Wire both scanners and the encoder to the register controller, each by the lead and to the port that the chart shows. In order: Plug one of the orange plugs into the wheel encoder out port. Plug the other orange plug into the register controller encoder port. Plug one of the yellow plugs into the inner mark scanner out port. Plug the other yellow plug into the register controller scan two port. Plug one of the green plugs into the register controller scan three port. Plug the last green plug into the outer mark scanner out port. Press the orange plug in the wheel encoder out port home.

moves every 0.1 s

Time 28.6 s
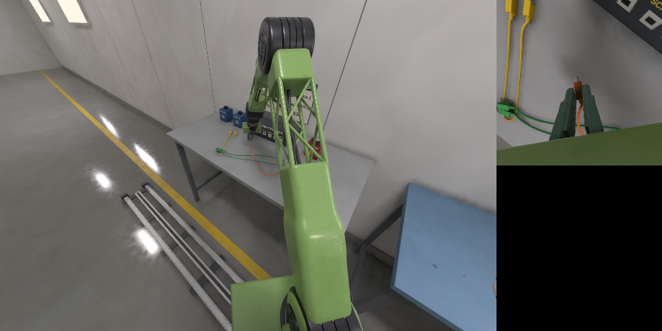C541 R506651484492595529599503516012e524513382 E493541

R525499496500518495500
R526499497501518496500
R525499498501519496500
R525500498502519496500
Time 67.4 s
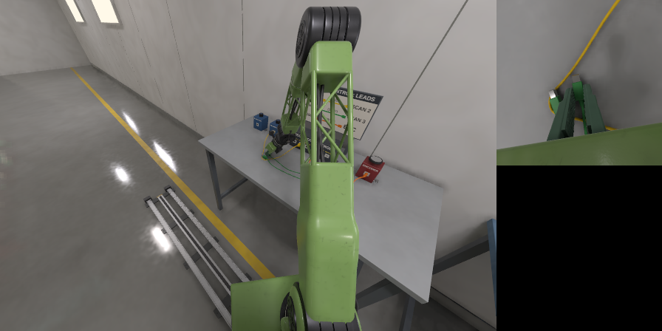C541 R532664461470588538578500563016e549509379 E493541

R500501500500500500492
R500501500500500500492
R500501500500500500492
hold
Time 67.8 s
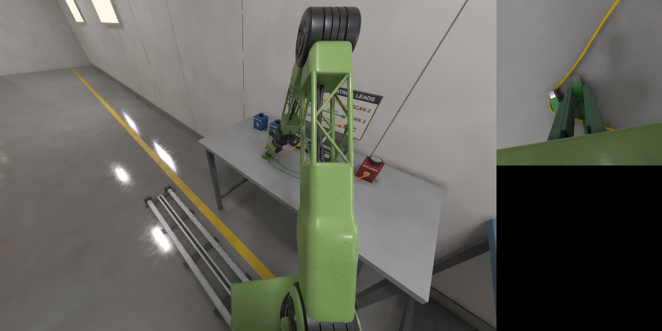C541 R532664461470587538578500562015e549509379 E493541

hold
hold
R503498496
R507494491
R509488489
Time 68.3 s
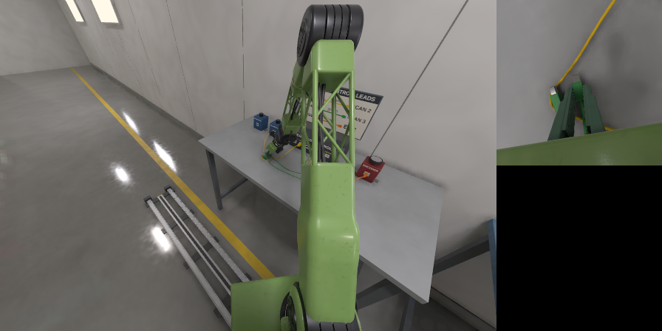C541 R533663459470587538578500562015e550507377 E493541

R508484491
R506483495497503501500
R505484497495507501500
R507485498494510501500
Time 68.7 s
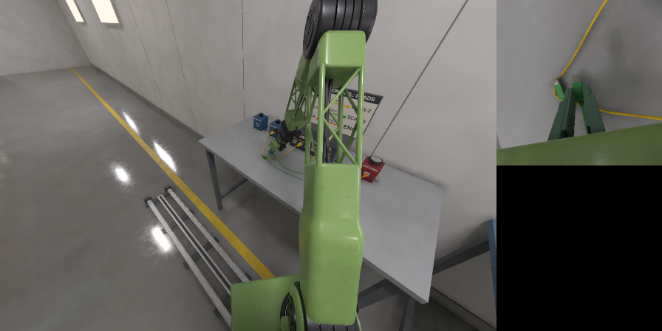C541 R536656456471589536581503559015e551502371 E493541

R509486498493511501500
R513489499492512500500
R515491498492513499500
R517491498493514498500
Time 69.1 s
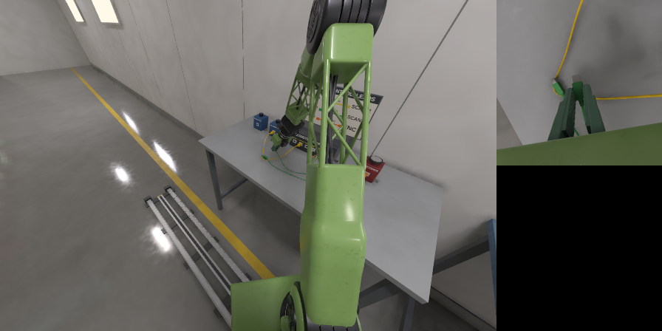C541 R541651455476592531590508543015e552499368 E493541

R518494498494514497500
R519496498494515496500
R520497498495515495500
R520497499496516495500
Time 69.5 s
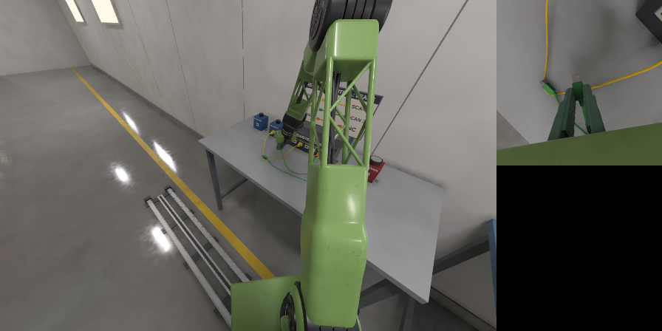C541 R549649455487595527597506522015e552498366 E493541

R520498499497516495500
R521498499497516494500
R521499499498516494500
R520500500500516494500
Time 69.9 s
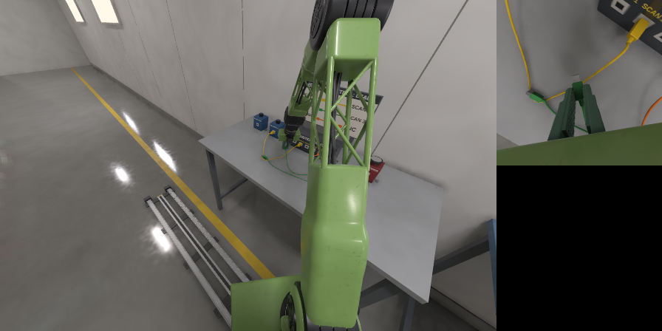C541 R558648454501597525600499499015e552497365 E493541

R520500500501516494500
R521500500502516494500
R521501501503516494500
R521502502504516494500
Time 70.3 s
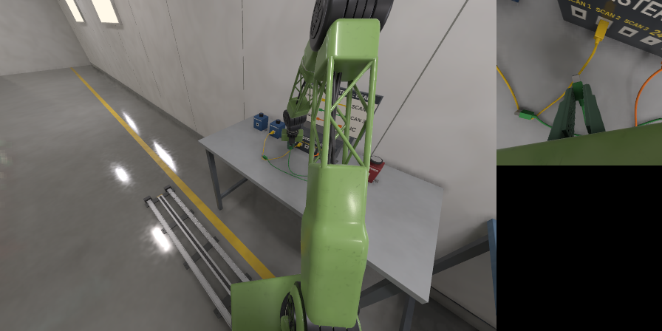C541 R567648454515596526597492476015e552498366 E493541

R520502502505516494500
R520502502506515495500
R519502502507514496500
R519503503508514497500
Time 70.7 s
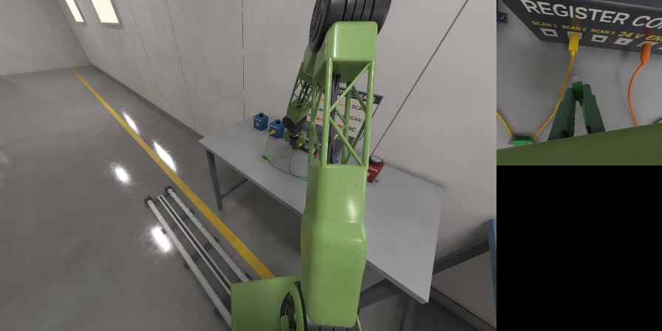C541 R576649455527592529588488455015e553499367 E493541

R519504504509514498500
R518505505509513499500
R517505505509513500500
R516506506510512500500
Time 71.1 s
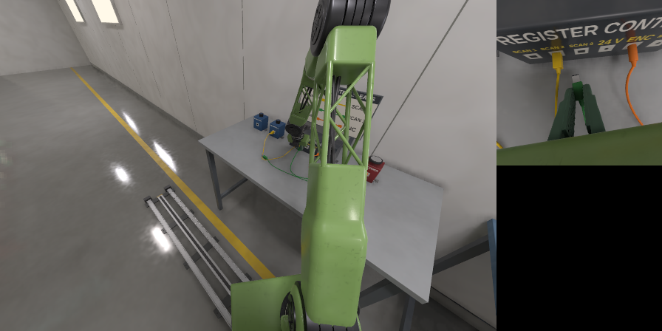C541 R582651457534588533579492439015e555501369 E493541

R516509507508510500500
R513510508505507501500
R508507506503504501500
hold
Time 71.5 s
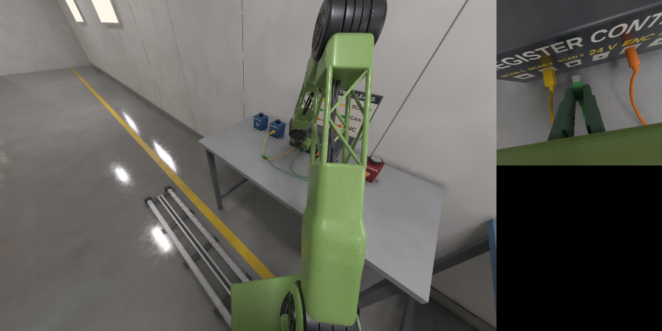C541 R589655460538585537570500429015e557504373 E493541

hold
hold
hold
R502499501
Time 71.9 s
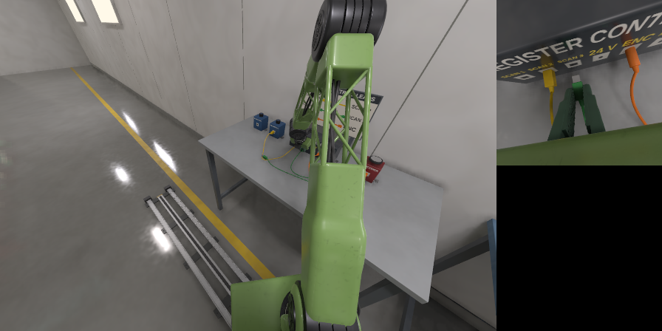C541 R589655460538584538570500429015e557504373 E493541

R503499503
R504499504499500500500
R504500504
R505500503
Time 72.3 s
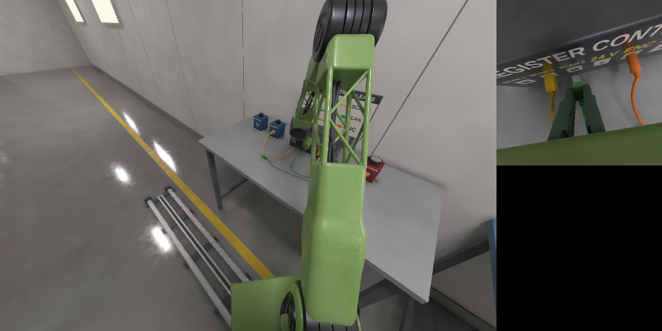C541 R590654461538585537570500428015e558505374 E493541

R505500504
R504500504
R504500504
R504500504
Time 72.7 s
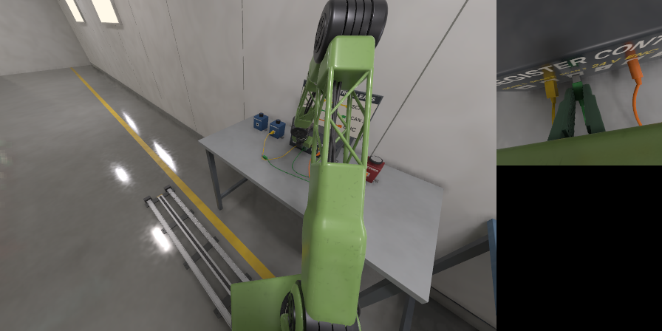C541 R592654463538585537570500429015e559505374 E493541

R504500504
R504500505
R505500505
R505500505
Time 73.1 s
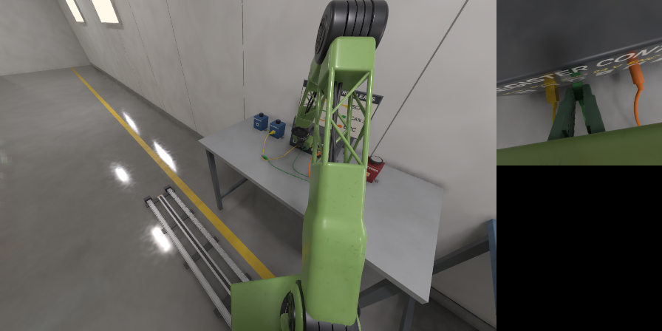C541 R594654464538585536570500429015e560506375 E493541

R506500506
R507500507
R507500508
R507500508
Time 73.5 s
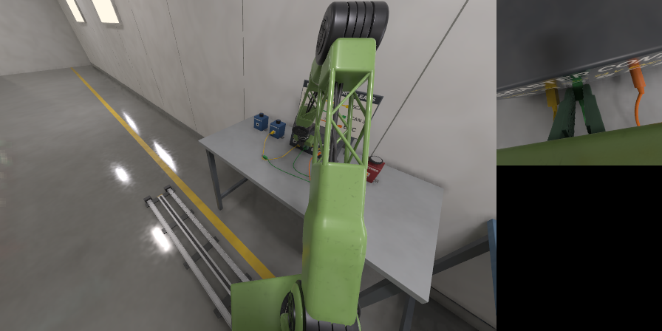C541 R595654465537586536570499429015e561507376 E493541

R500501501500500500500
R500500501
R501500501501500499500
hold
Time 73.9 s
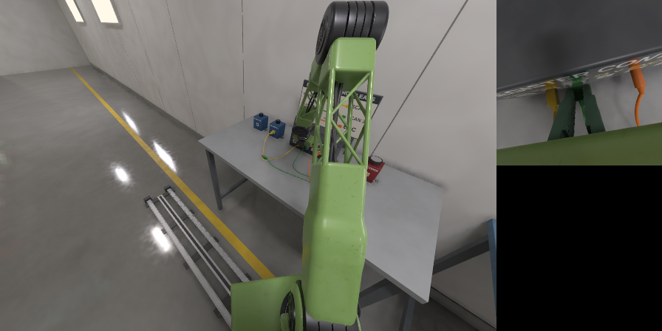C541 R594654465537585536570500429015e561507375 E493541

hold
R501500501
R500500500500500500500
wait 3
R500500500500500500512
hold
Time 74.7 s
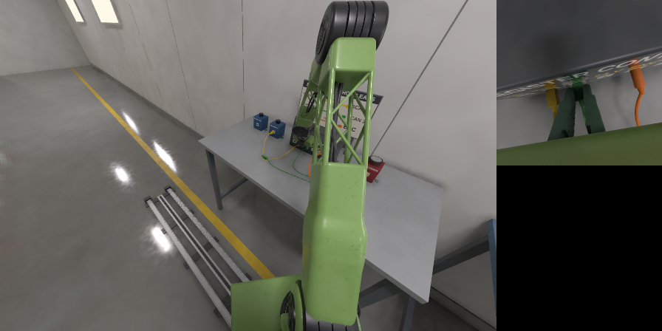C541 R594654465537585537570500429016e561506375 E493541

hold
hold
hold
R494494497500499499500
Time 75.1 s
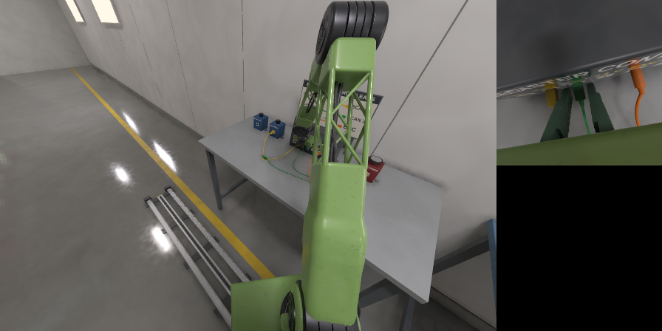C541 R594654465538585537570499429027e561507375 E493541

R485486493500497499500
R479483490496494498500
R478488490491491497500
R478493491488488496493
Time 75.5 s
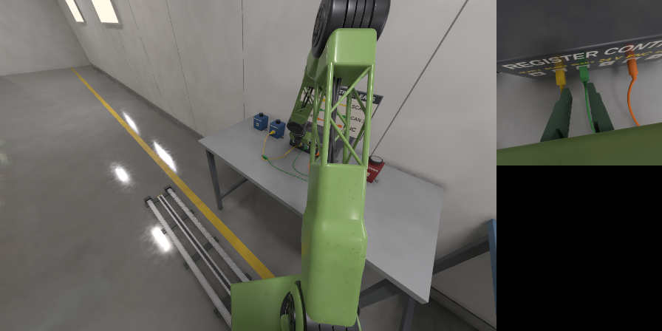C541 R585648461537587534577491437027e556502370 E493541

R478495492488487497500
R479496493487488499500
R478497493487488501500
R476498493488487503500
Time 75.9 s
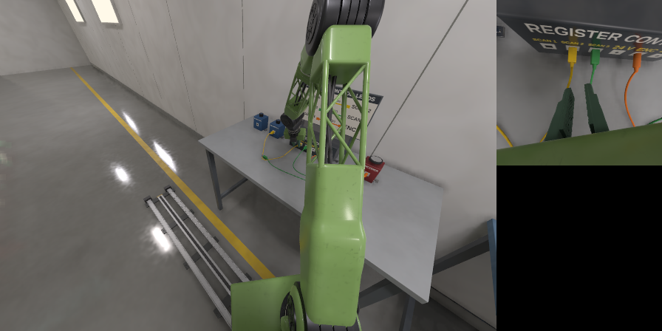C541 R576647458532592524587481455020e551500369 E493541

R477499493488486504500
R477500495489486506500
R477500495490486507500
R477501495491485508500
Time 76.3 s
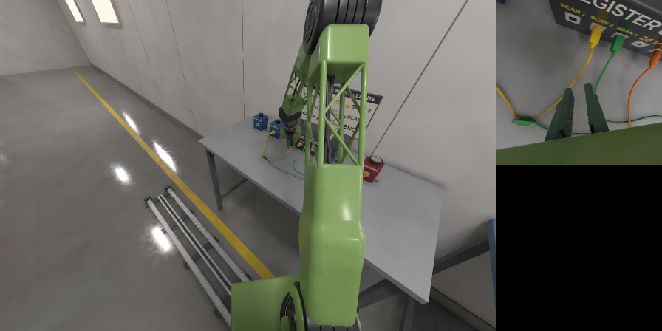C541 R566647456520597515596484477020e550500369 E493541

R477500495492485509500
R478501496493486510500
R478501496494486511500
R478502496496486511500
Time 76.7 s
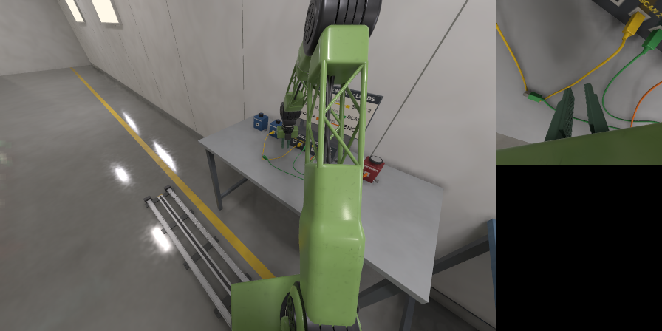C541 R556647454503600508600497499020e550500369 E493541

R478501497497486512500
R478501497498486513500
R479502498499486513500
R479502497501486513500
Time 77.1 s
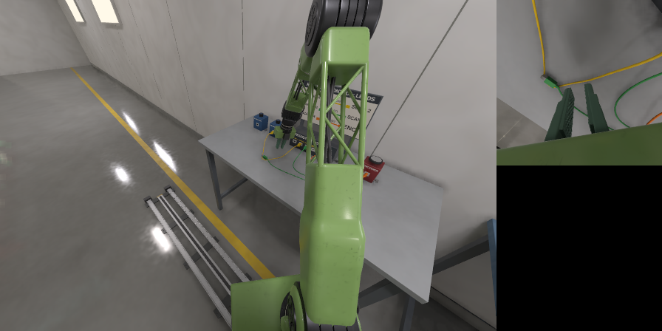C541 R547648453484599505597515519020e551501370 E493541

R480502498502487513500
R480502498503487513500
R480502498504488514500
R480503498505488514500
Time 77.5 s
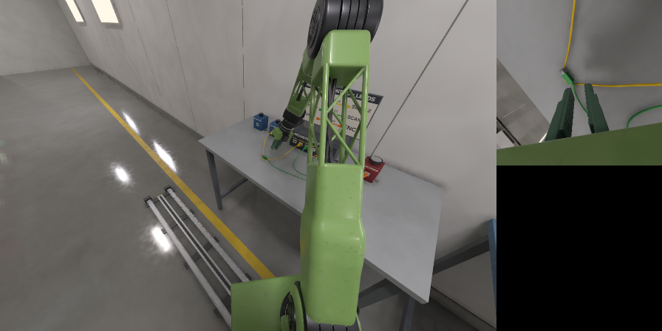C541 R538648452465593506587531538020e554503372 E493541

R480503499506489514500
R480504499507489513500
R481504499509490513500
R484506500509492512500
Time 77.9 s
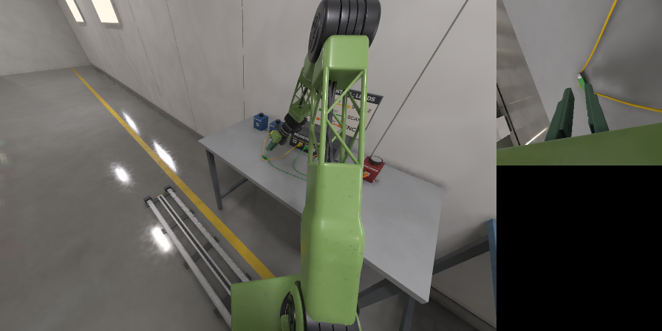C541 R530650452447584509573540555020e556505375 E493541

R489507500507494509500
R494506500504496506500
hold
R500500500501500501500
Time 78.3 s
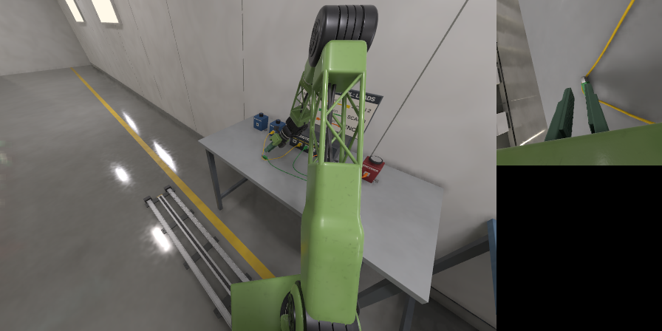C541 R527652452441580511568542560020e557508377 E493541

hold
hold
R499514500500497500500
R498526500500494500500
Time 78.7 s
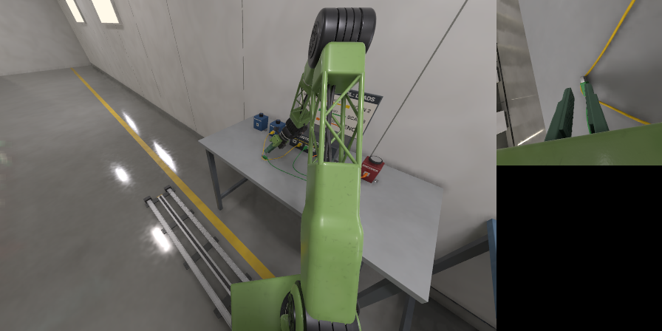C541 R527655452440580510566542562020e558509379 E493541

R499526501499495500500
R500514500
R500507499
R500506500
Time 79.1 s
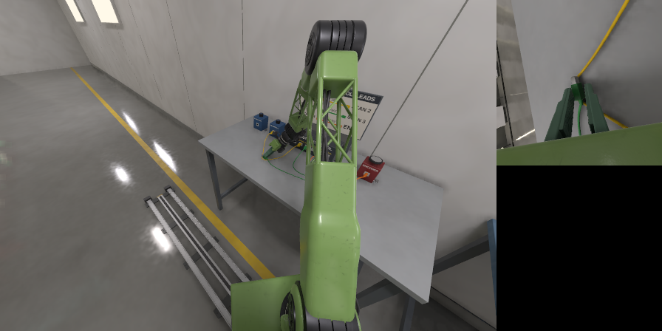C541 R527661452440580507564542564020e558514384 E493541

R498502498
R497502497
R496502496
R496502496501500499500
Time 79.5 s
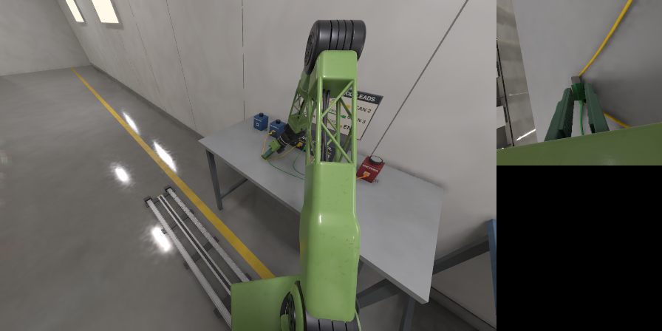C541 R526662451440580507564542564020e557514384 E493541

R497502497503500498500
R498502498505500496494
R499501499507500492500
R499501499510500489500
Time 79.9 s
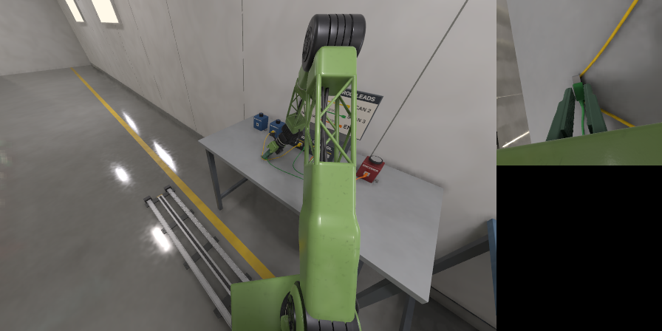C541 R525662450447583514567531567017e555512382 E493541

R499501499512500488500
R500501500513500488500
R500502500513500488500
R500502500512501488500
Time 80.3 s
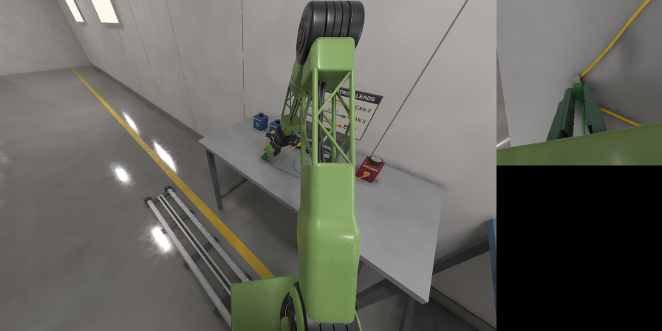C541 R525663450461587530570507571017e548506376 E493541

R501502500507501491500
R501504500
hold
hold
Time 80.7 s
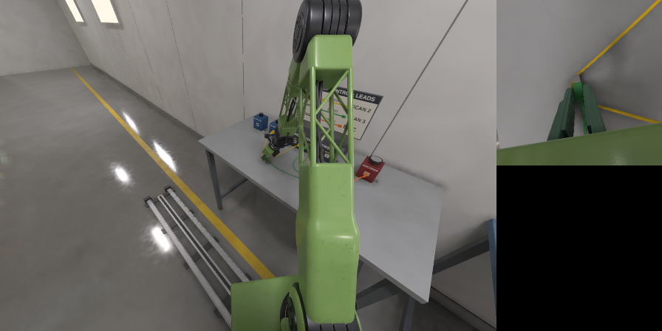C541 R525663450467588534571500570016e546505375 E493541

hold
R499501500500500500492
R499500500500500500492
R499500500500500500492
hold
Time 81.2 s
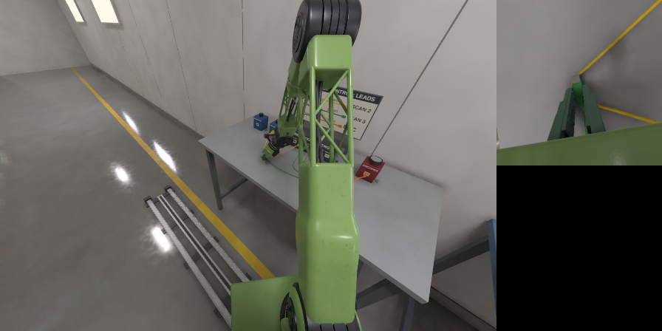C541 R525663450467588534571500570015e545505375 E493541

R500501500
hold
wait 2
R501494501
R502486503
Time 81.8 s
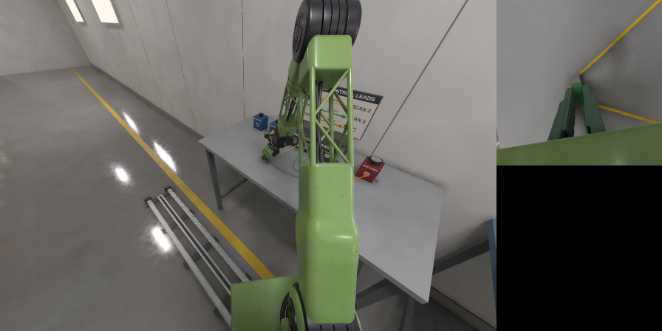C541 R525663450467588534571500570015e546505374 E493541

R502479508
R501478511
R501485509
hold
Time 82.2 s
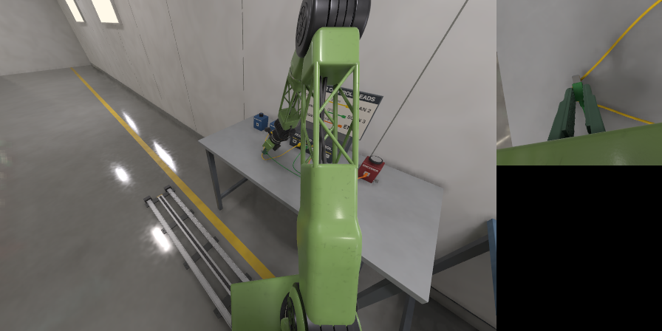C541 R526655454467588534571500570015e546501370 E493541

R500500501
hold
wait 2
R501500500
hold
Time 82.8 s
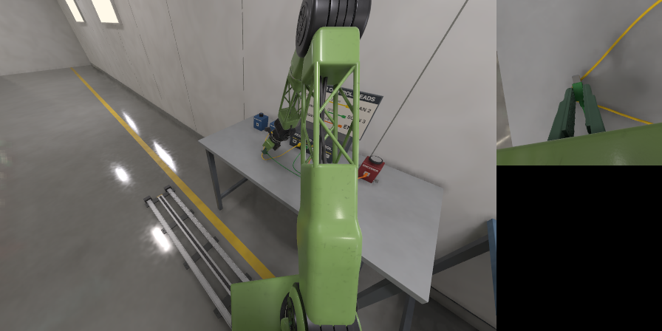C541 R526655454467588534571500570015e546501370 E493541

hold
hold
R496499509497503503500
R492498519494507505500
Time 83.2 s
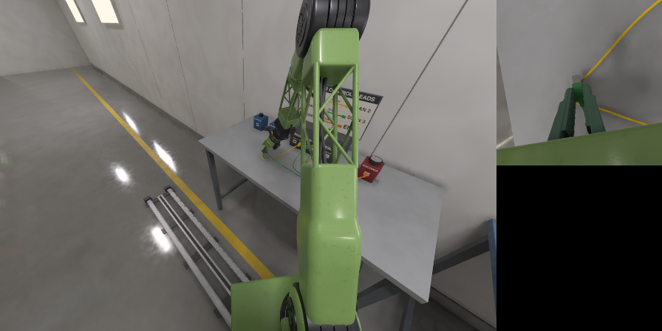C541 R525654456466588532573504568015e546502371 E493541

R489499526492510505500
R488498528492511504500
R489498529492512504500
R490499530491512503500
